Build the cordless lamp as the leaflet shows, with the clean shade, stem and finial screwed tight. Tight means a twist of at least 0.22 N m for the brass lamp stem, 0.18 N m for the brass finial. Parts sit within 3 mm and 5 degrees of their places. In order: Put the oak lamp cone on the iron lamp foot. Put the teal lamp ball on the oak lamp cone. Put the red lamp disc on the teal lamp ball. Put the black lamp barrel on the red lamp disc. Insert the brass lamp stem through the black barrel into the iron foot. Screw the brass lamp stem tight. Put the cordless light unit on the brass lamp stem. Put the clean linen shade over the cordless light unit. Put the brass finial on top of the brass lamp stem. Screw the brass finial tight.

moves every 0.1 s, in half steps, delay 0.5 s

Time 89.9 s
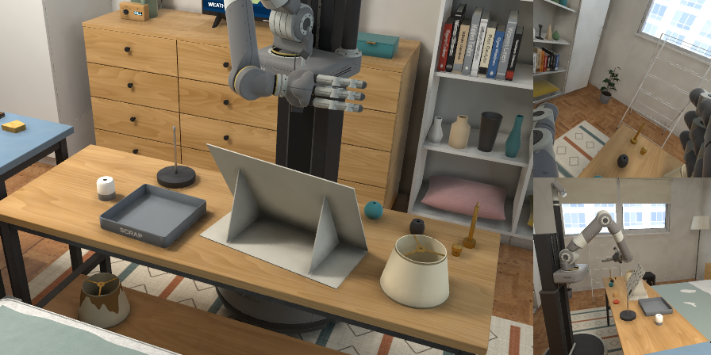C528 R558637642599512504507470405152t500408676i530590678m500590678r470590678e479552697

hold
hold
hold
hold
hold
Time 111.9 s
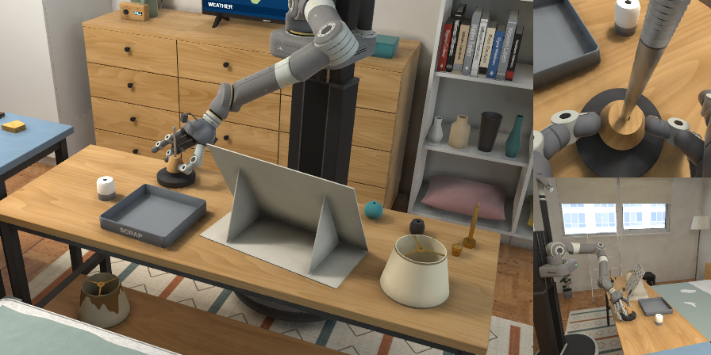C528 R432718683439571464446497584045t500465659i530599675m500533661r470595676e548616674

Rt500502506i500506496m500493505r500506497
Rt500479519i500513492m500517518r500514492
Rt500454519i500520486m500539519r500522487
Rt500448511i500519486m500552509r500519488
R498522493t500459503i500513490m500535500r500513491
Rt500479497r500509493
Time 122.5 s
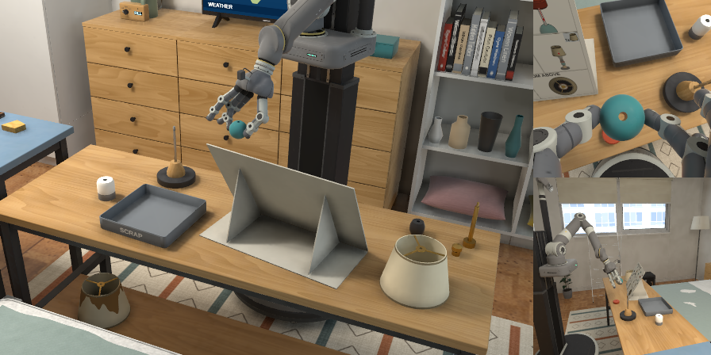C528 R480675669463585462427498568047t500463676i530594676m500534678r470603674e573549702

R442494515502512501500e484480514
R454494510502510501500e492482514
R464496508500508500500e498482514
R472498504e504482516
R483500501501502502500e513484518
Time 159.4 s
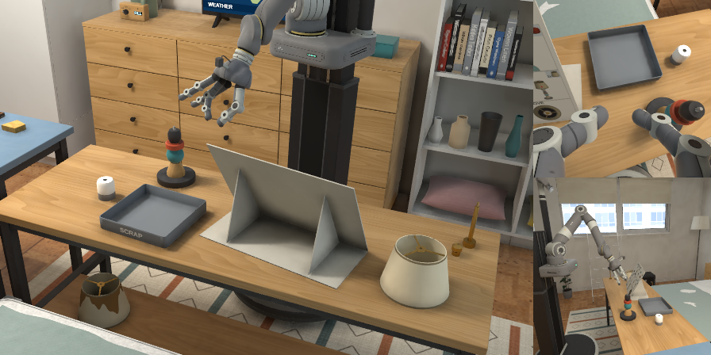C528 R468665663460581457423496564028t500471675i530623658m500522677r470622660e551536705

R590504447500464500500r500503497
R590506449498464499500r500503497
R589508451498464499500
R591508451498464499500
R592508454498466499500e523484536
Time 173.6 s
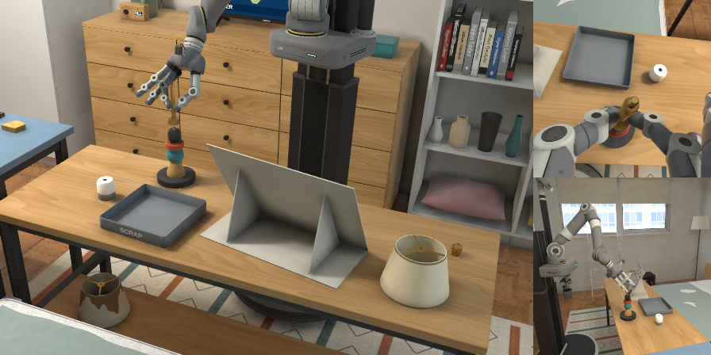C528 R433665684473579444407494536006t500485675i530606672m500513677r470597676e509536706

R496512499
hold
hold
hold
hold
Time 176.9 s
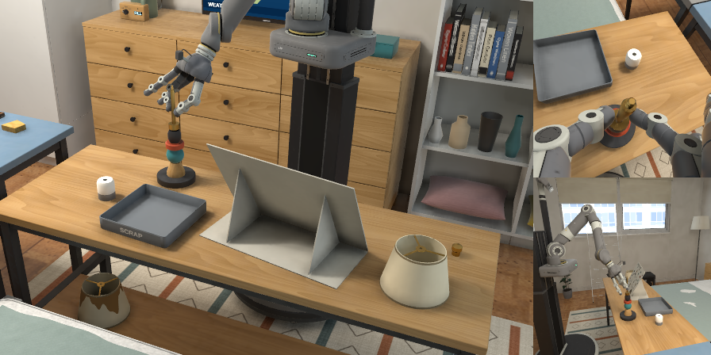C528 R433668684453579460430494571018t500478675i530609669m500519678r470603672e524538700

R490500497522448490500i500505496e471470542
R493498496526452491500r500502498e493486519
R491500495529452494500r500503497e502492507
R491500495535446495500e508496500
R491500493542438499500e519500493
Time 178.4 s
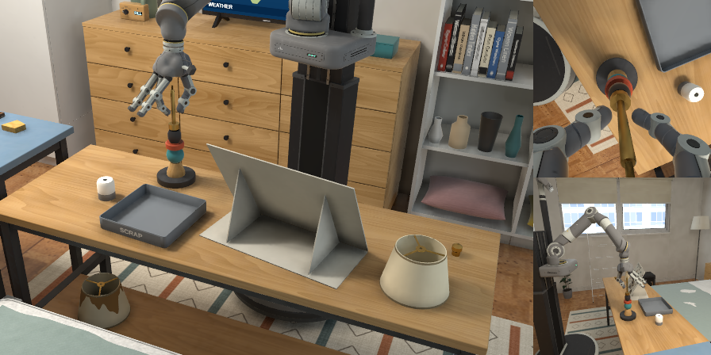C528 R432668683496600494429493430024t500475675i530625657m500522678r470622659e510543699

R497502497500418500500
R497502497500426500500e496468545
R497502497501440498500
R497502497501454498500
R494502498500470500500
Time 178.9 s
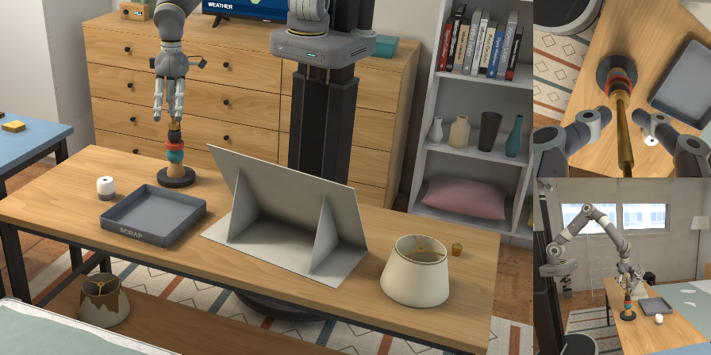C528 R432668683500600493510493401024t500475675i530625657m500522678r470622659e500538708

hold
hold
Rt500502500m500497500r500503498
R497502497500500500500t500504500m500495500
hold
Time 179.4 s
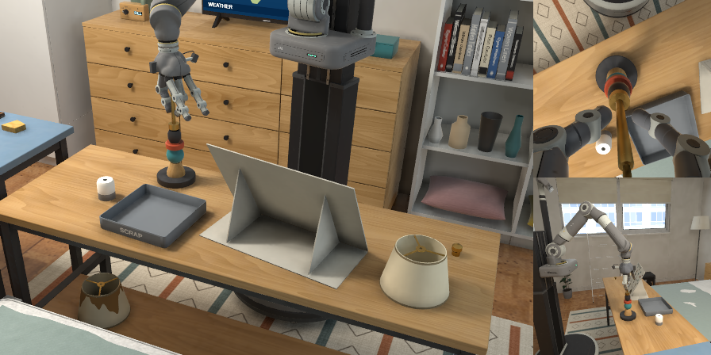C528 R432668683505600495568493427024t500475675i530625657m500522678r470622659e494537713

Rt500504500m500495500
Rt500504500m500495500
Rt500504500m500495500
Rt500504500m500495500
Rt500499500m500499499
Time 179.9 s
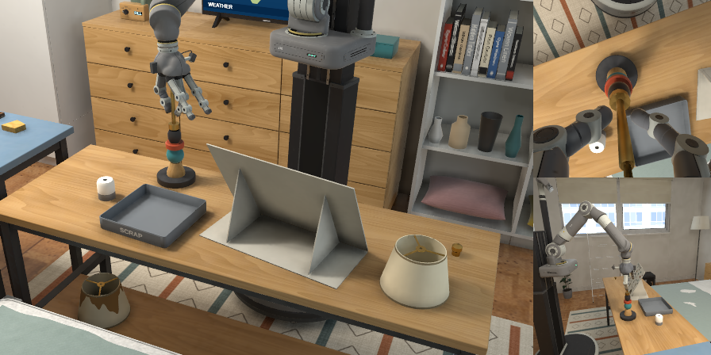C528 R432668683505600495572493431020t500477675i530625657m500520678r470623658e493537713

Rt500504498i500497502m500492496r500498502
Rt500510496i500493506m500483492r500493506
R497502497500506500500t500514494i500493506m500478489r500493506
R496502499500542500500i500492506m500479490r500492506
R498502499500586500500i500492506r500492506e546474501
R499502498500606500500t500513495i500492506r500492506
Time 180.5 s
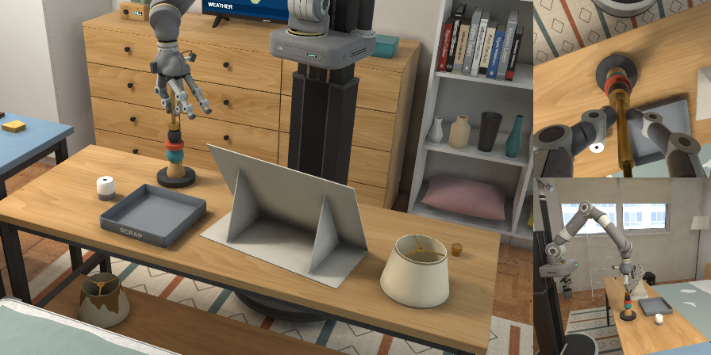C528 R432668683505600495572493431009t500481676i530625657m500514678r470625657e493537714

R499502498500610500500i500492505r500492505
R498502499500610500500i500492505r500492505e560484488
R499502498500610500500i500492505r500492505
R499502498502610501500i500492505r500492505
R499502498500610500500r500492504e565502477
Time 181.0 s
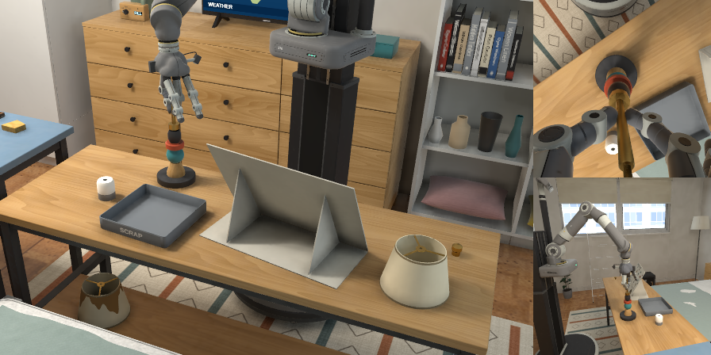C528 R432668683503600494545493411006t500483675i530614665m500512677r470615665e496538711

R499502498500610500500
R499502498502610501500
R499502498500610500500r500497501e563522470
R499502498500608500500
R499502498500608500500
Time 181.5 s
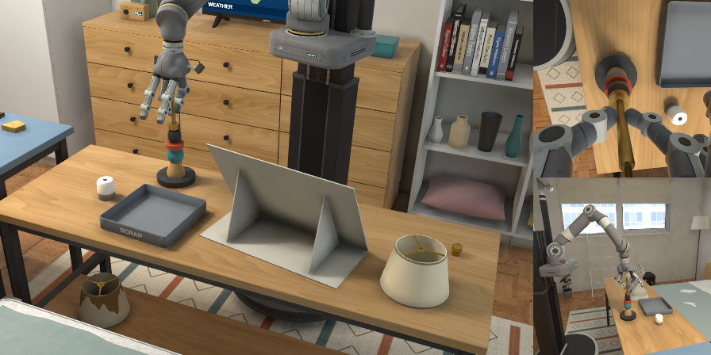C528 R432668683496600494445493417006t500483675i530602673m500512677r470603673e508542701

R499502498500610500500e548538472
R499502498501610498500
R497502495502610499500
R497502497502610501500
R497502497500610500500e527536485
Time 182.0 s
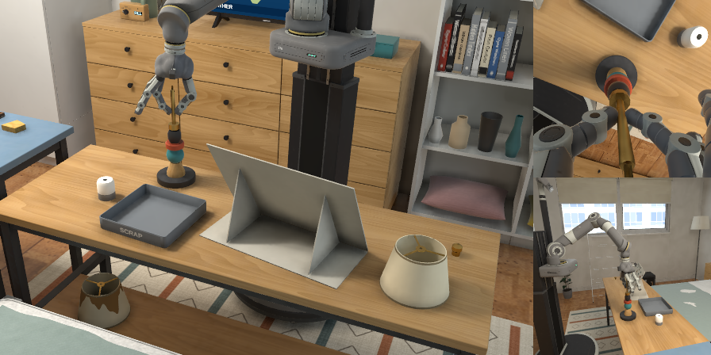C528 R432668683493600500401493508006t500483675i530599675m500513677r470595676e520555688

R497502497500608500500
R497502497500608500500
R497502497500610500500
R497502497500604500500e513532491
R497502497500568500500
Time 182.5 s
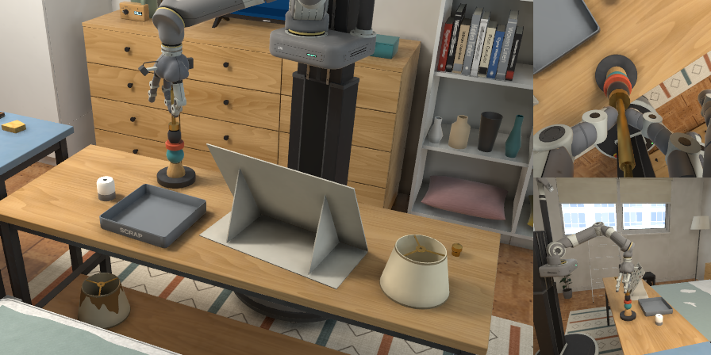C528 R432668683497600507459493591006t500483675i530599675m500513677r470595676e525573679

hold
hold
hold
Rt500507497m500488495
R497502497500500500500t500501500m500499500
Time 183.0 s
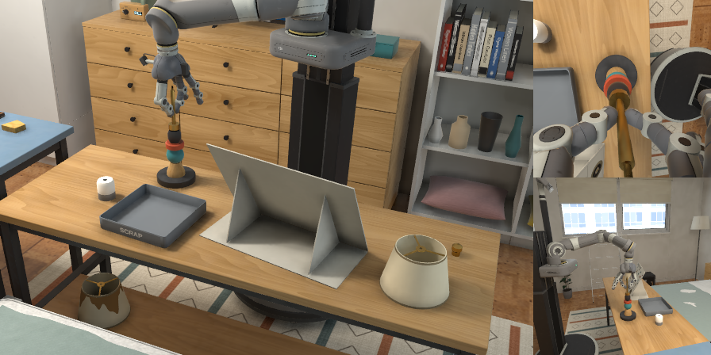C528 R432668683504600506558493581006t500483675i530599675m500512677r470595676e524588674

Rt500499500m500501500
Rt500497500m500502500
Rt500496500m500503500
hold
Rt500499500i500502499m500503500r500502499
Rt500499500i500513492m500503500r500515492
R497502497500478500500i500519488m500503500r500517491
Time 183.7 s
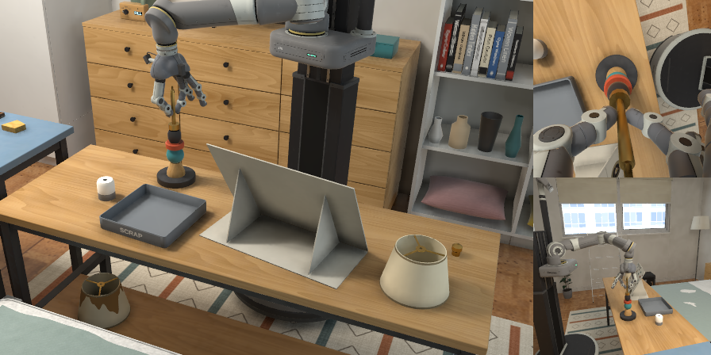C528 R432668683505600505566493575009t500482675i530599675m500514678r470595676e524590674

R497502497500432500500i500518487r500516490
R499502498500400500500t500499500i500511491r500515489
R499502498500390500500i500508493r500513490e530424517
R499502498502386501500
R497502497501388502500
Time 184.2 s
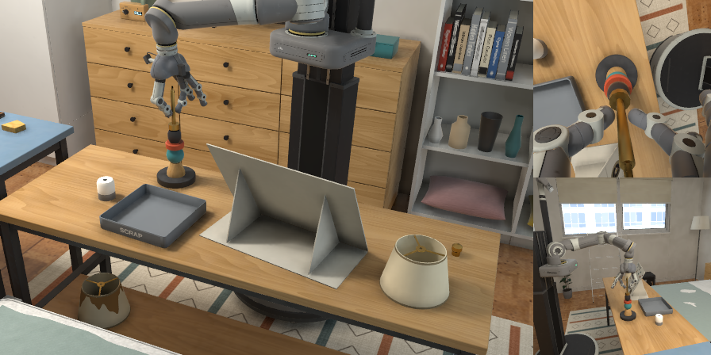C528 R432668683505600505566493575016t500479675i530603673m500518678r470599674e524590674

R496502499500388500500i500502499
R498500499500388500500r500501499e514412537
R498502499500388500500
R499502496500388500500
R497500497500388500500
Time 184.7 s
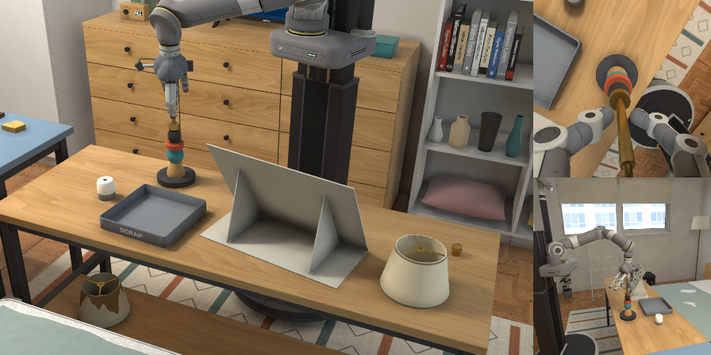C528 R432668683499600507483493598019t500478675i530623658m500520678r470623659e525577677

R496500499499390502500e489412559
R496502499499388502500
R497502497502388501500
R495500496500388500500e472426569
R494500498500388500500
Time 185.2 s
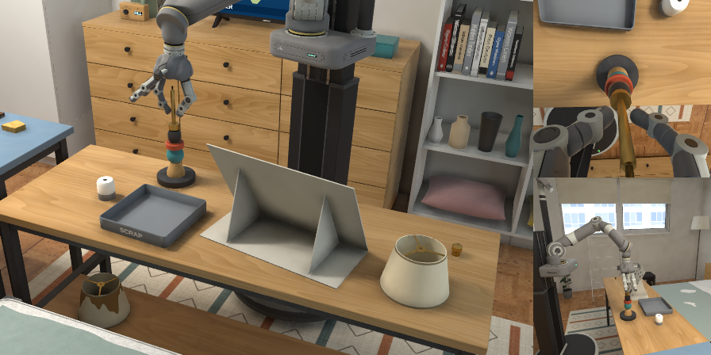C528 R432668683494600502405494531019t500478675i530625657m500520678r470624657e521559685

R497500497500390500500
R497500497500390500500
R494502498500388500500e474454563
R494502498500388500500
R497502497500388500500
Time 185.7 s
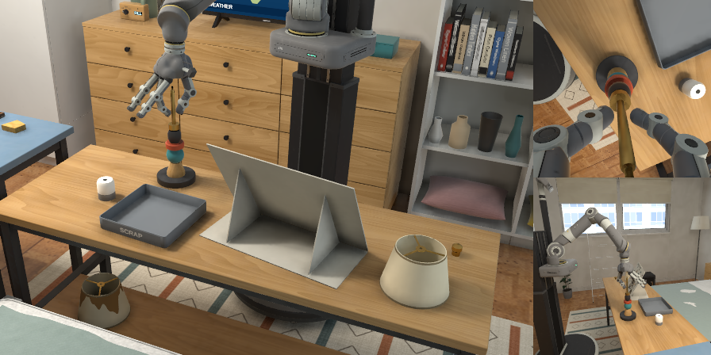C528 R432668683495600495429493430019t500478675i530625657m500520678r470624657e511544698

R497500497500388500500e483466553
R497502497501390498500
R495504496501390498500
R495502496500410500500t500504500m500495500
R497502497500454500500
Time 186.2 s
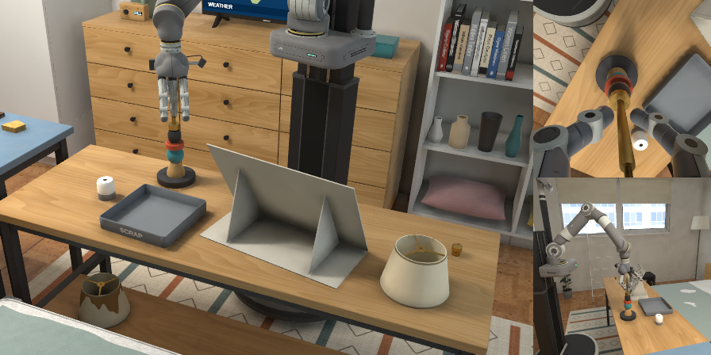C528 R432668683501600493528493404019t500478675i530625657m500520678r470624657e498538709

Rm500495500
Rt500504500m500495500
Rt500499500m500495500
Rm500495500
R497504497500522500500t500504499i500498501m500493497r500499501e529472517
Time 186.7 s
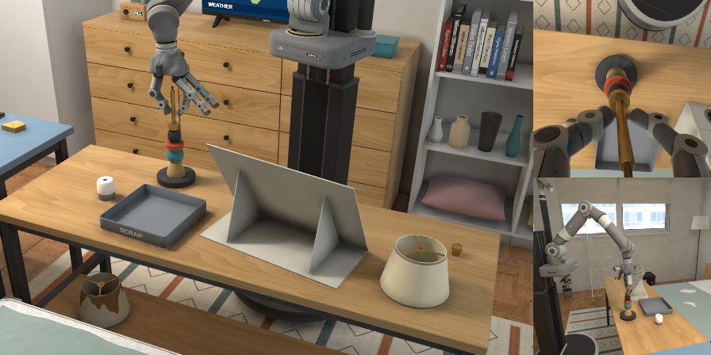C528 R432668683507600498596493474018t500478675i530625657m500519678r470624657e489537717

R496504499500566500500t500511496i500494505m500486493r500493506
R496504499500598500500t500516494i500493506m500479489
R496502499500610500500i500492506r500492506e550470500
R498502499500610500500t500515494i500492506m500479489r500492506
R498502499500610500500i500492506r500492506
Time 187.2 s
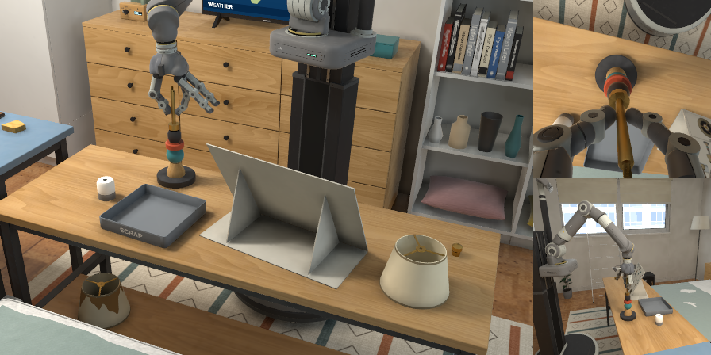C528 R432668683507600498597493479010t500480676i530625657m500513679r470624657e489537717

R498502499500610500500i500492505r500492505e559480492
R499502498502610499500i500492505r500492505
R499502498502610499500i500492505m500478489r500492505
R499502498500608500500i500492505r500492505e563492483
R499502498499608502500i500492504r500492504
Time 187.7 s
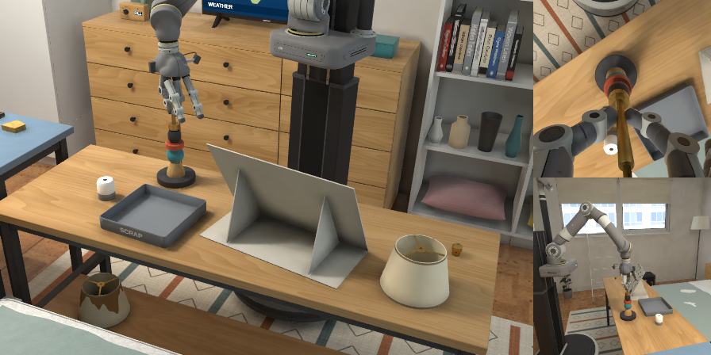C528 R432668683503600493547493412006t500483675i530615665m500512678r470615665e496538711

R499502498502610501500
R499502498502610501500i500496501r500496502e565514471
R499502498500610500500i500497501r500497501
R499502498500608500500e560526471
R497502497500608500500
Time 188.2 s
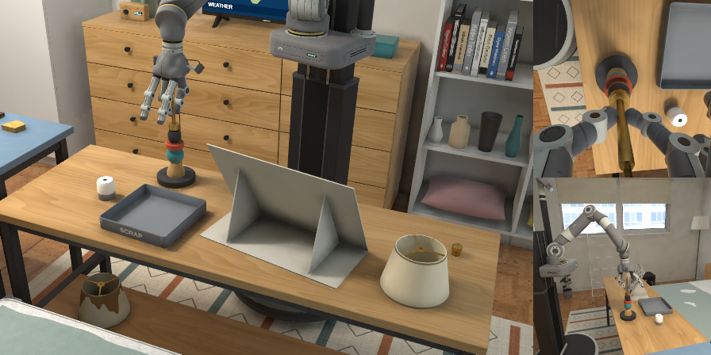C528 R432668683497600494446493416006t500483675i530603673m500512678r470603673e508542701

R497502495502610501500
R497502495500610500500e543538475
R497502497500610500500
R497502497500610500500
R497502497500610500500e525536484
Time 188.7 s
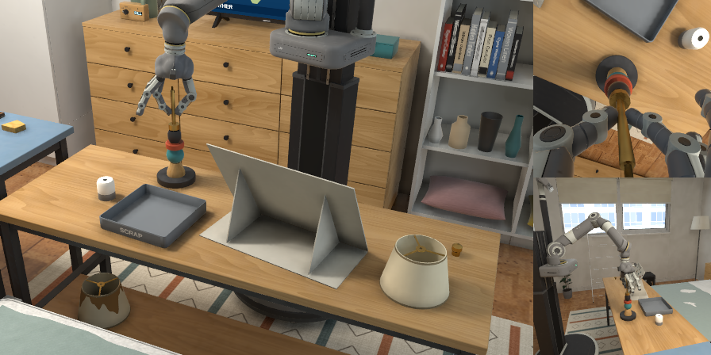C528 R432668683493600500400493506006t500484675i530595676m500513678r470595676e520555688

R497502497500608500500
R497502497500608500500
R497502497500610500500e513532491
R497502497500610500500
R497502497500610500500
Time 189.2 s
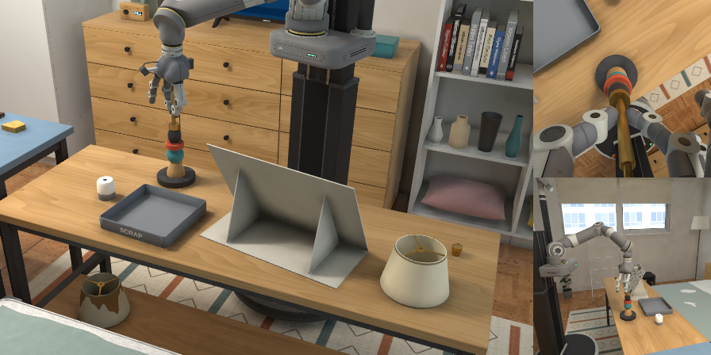C528 R432668683497600506457493590006t500484675i530595676m500513678r470595676e525572679

R496502499500588500500e512522495
R497502497500544500500
hold
hold
Rt500511496m500482492
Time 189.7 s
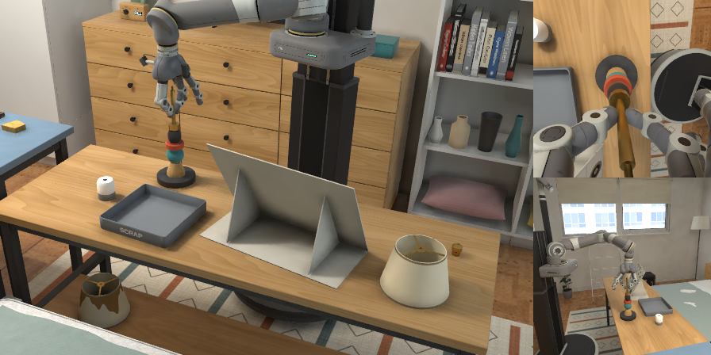C528 R432668683504600506557493582006t500484675i530595676m500513678r470595676e524588674

Rt500504498m500493497
Rt500499500m500501500
Rt500498500m500502500
Rt500497500m500503500
Rt500496500m500503500
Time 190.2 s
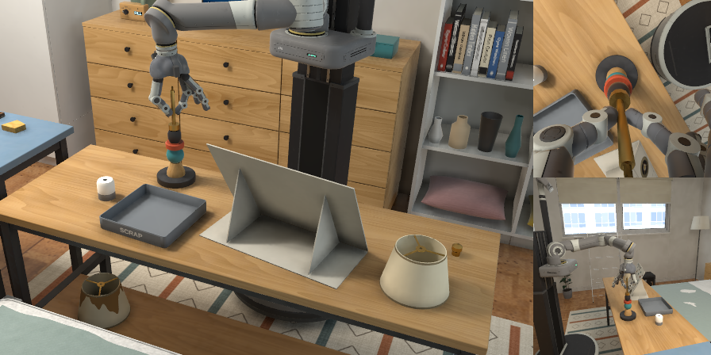C528 R432669683506600504585493552006t500484675i530595676m500513678r470595676e524594674

R496502499
R496502499t500499500i500512494m500504500r500512494
R496502499500496500500t500499500i500520489r500517491
R497502497500458500500i500520488r500517490
R497502497500414500500i500516489r500516489
R499502498500394500500i500511492r500513490e526430512
R499502498500392500500i500507494r500510492
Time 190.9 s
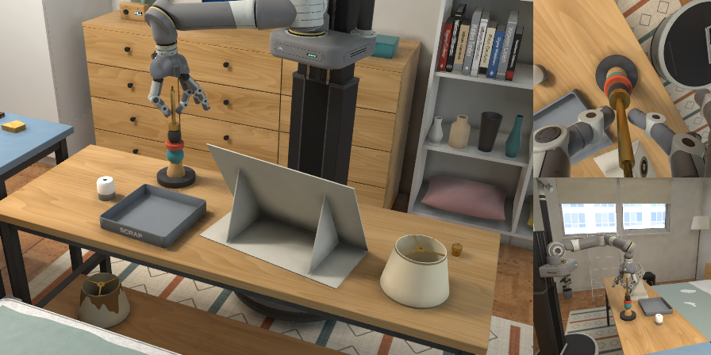C528 R432668683506600504585493552016t500478675i530595676m500517678r470595676e524594674

R497502497502392501500
R497502497502392501500i500503497
R499502498500392500500i500504496e526420524
R498502499500392500500
R497502497499390502500
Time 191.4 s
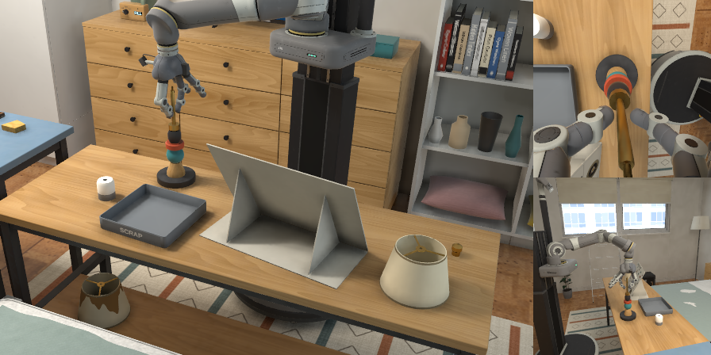C528 R432668683503600506536494593019t500478675i530622659m500520678r470621660e524586675

R496502499499392502500
R499500498502392501500e506412545
R499500498502392501500
R497502497500392500500
R496502499500392500500e482414562
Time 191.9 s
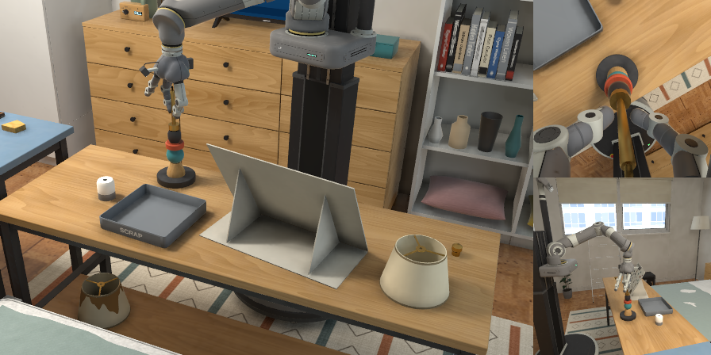C528 R432669683496600505437494577019t500478675i530622660m500520678r470624657e524570679

R496500499500392500500
R497500497500392500500
R495500496500392500500e474432569
R494502498500392500500
R497502497500390500500
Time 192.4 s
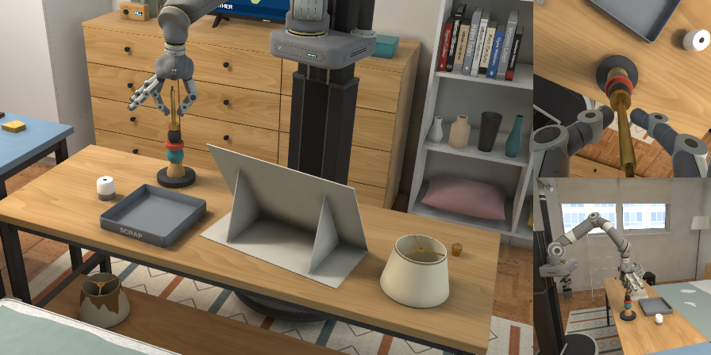C528 R432669683493600499402493484019t500478675i530622660m500520678r470624657e518553689

R497500497500392500500e475450564
R494500498500392500500
R497502497500392500500
R495502496500392500500e481464553
R495502496501392498500
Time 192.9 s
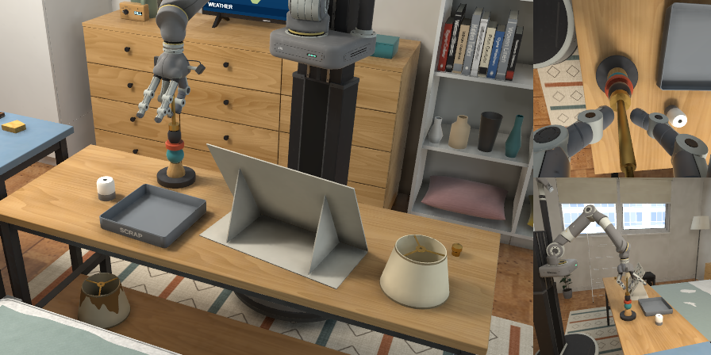C528 R432669683498600494466493406019t500478675i530622660m500520678r470624657e506541702

R497504497501392498500
R495502496500398500500t500502500i500503497m500497500e493470546
R496502499500434500500t500504500m500495500
hold
R497502497500498500500t500504500m500495500
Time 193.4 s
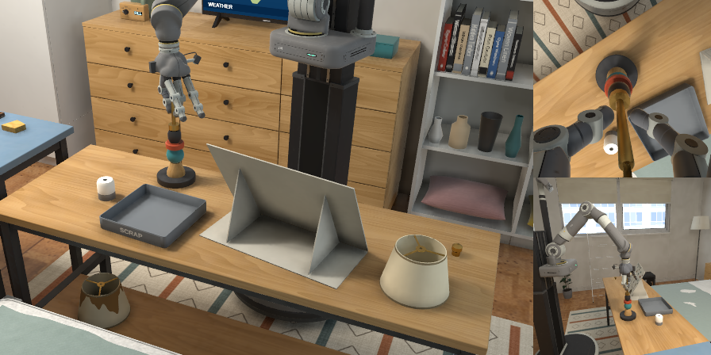C528 R432668683504600495565493424019t500478675i530622660m500520678r470624657e495537712

Rt500504500m500495500
Rt500499500m500495500
Rt500502499i500503497m500496498
Rt500508497i500500499m500488494r500495504
Rt500514494i500497503m500481490r500493506
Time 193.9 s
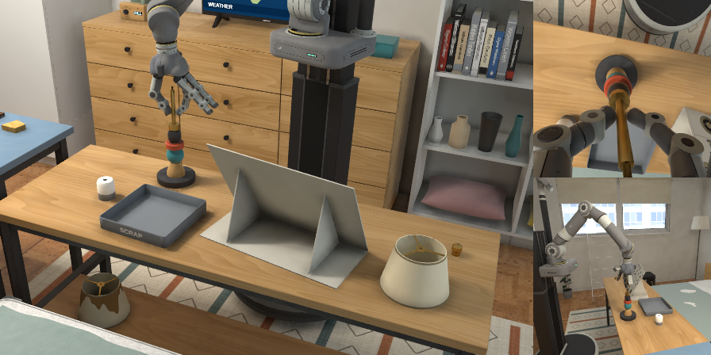C528 R432668683506600498597493475012t500481676i530621660m500516678r470624657e489537716

Rt500515494i500494504m500479490r500492506
R497502497500506500500i500494504m500479490r500492506
R497502497500542500500i500493505r500492506
R497502497500586500500i500492505r500492505
R499502498500606500500i500492505r500492505e550472500
R499502498500610500500i500493504r500492505
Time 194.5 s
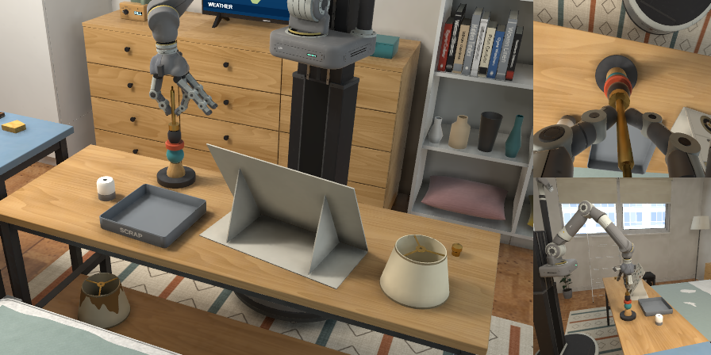C528 R432668683506600498597493475007t500483675i530617663m500512677r470620660e489537716

R499502498500610500500i500493504r500492505
R498502499500610500500i500494503r500492504e556478493
R499502498501610498500i500495502r500493503
R499502498501610498500i500496502r500494503
R499502498500610500500i500496502e566492481
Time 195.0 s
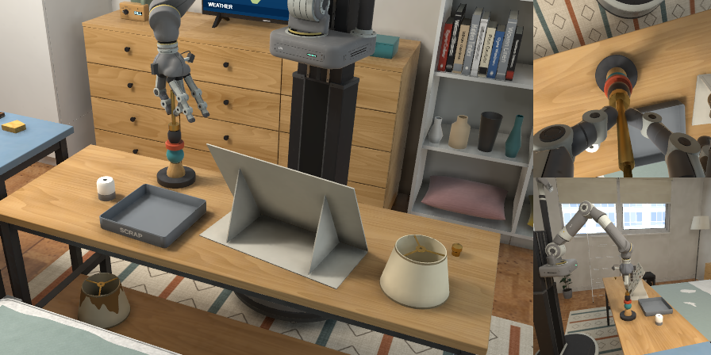C528 R432668683504600495570493429006t500483675i530606671m500512677r470608669e494537713

R499502498502608501500
R499502498502608501500
R499502498502610501500e566512473
R499502498500610500500
R499502498500610500500e561524470
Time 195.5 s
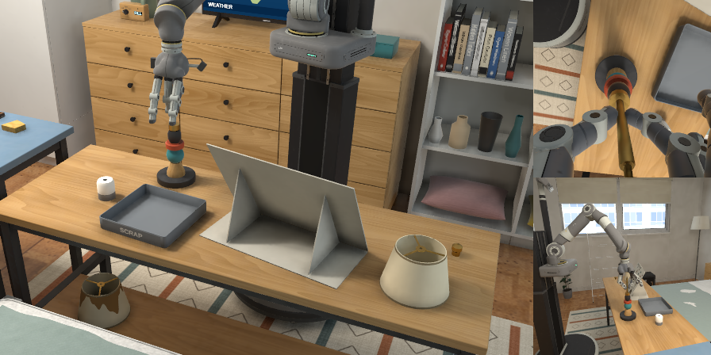C528 R432669683498600493471493405006t500483675i530598675m500512677r470597675e504540704

R497502497500610500500
R497502497502608501500
R499502498502608501500e545538475
R497502497500610500500
R497502497500610500500
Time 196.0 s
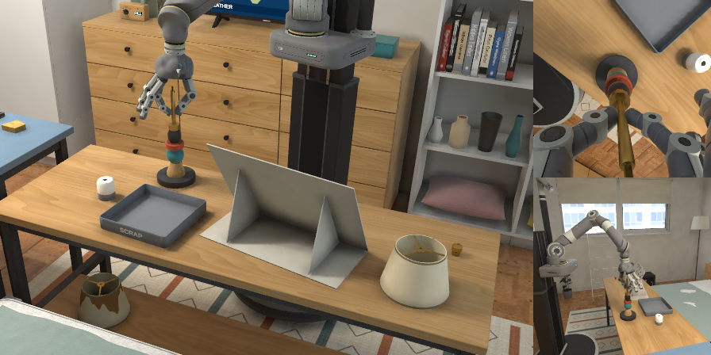C528 R432669683493600498403493478006t500484675i530595676m500513677r470595676e517551691

R497502497500610500500e528538483
R497502497500610500500
R497502497500610500500
R497502497500608500500e515532490
R497502497500608500500
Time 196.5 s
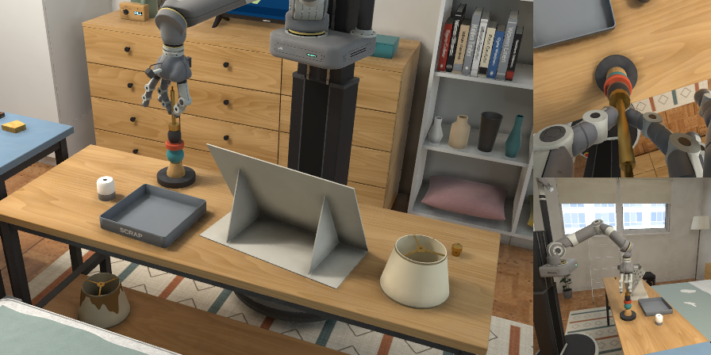C528 R432669683495600505434493574006t500484675i530595676m500513677r470595676e525568680

R497502497500610500500
R497502497500604500500e514532494
R497502497500566500500
R497502497500524500500
hold
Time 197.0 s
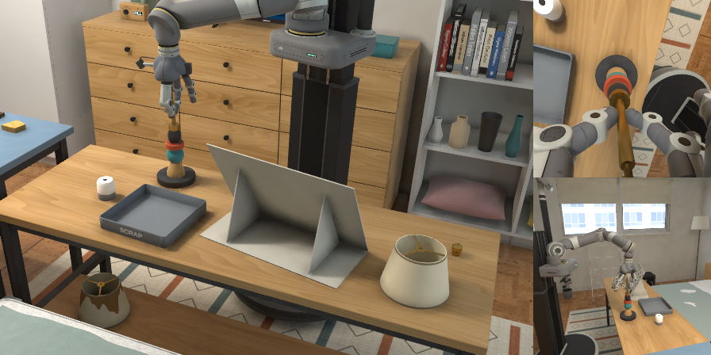C528 R432669683502600507532493594006t500483675i530595676m500513677r470595676e525585675

hold
Rt500511495m500483492
Rt500504499m500493498
Rt500499500m500501500
Rt500498500m500502500
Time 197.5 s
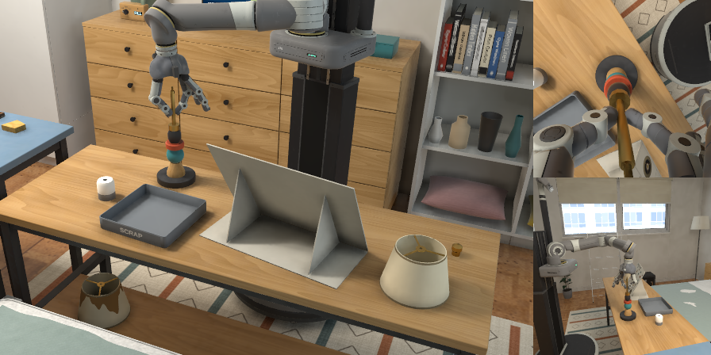C528 R432669683506600503587493549006t500483675i530595676m500513677r470595676e523595673

Rt500497500m500503500
Rt500496500m500503500
hold
Rt500498500i500512493m500503500r500512494
Ri500517491m500503500r500519490
Ri500520488r500518489
R497502497500494500500t500499500i500515489r500512491
R497502497500458500500i500510492m500501500r500507495
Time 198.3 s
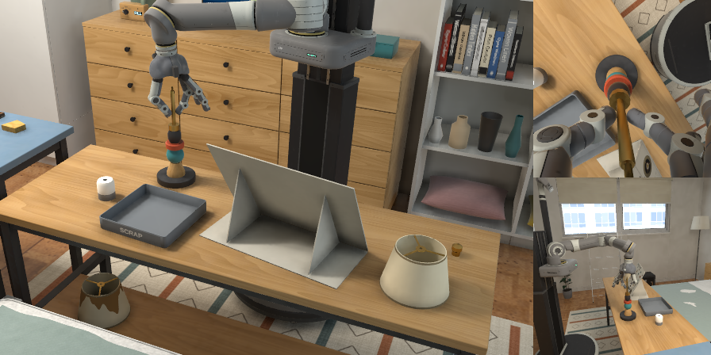C528 R432669683506600503587493549014t500479676i530595676m500517678r470595676e523595673

R497502497500414500500i500508493r500508494
R499502498500394500500i500506495
R499502498500392500500r500505496e530430513
R499502498500390500500r500505496
R497502497502390501500r500505495
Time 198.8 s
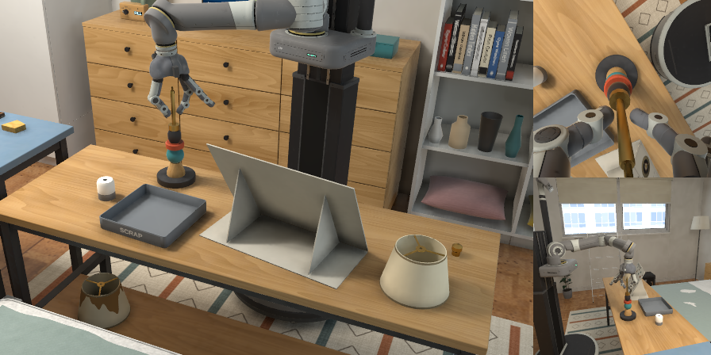C528 R432669683506600504584493554019t500478676i530617663m500520678r470612667e523595673

R496502499501392502500
R498502499499392502500r500505496
R499500498500390500500e517414534
R496500499502392501500r500504496
R497502497500392500500r500501499
